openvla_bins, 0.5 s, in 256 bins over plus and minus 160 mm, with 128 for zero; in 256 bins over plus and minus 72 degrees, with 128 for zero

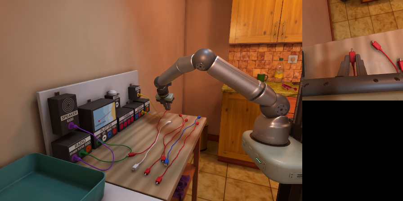R 113 50 1314, 26 72 65, 87 12 -48, 14. Base. Camera 454, -1 -97 -26

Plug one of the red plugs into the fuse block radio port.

104 80 51 127 81 115 0 128 128 128
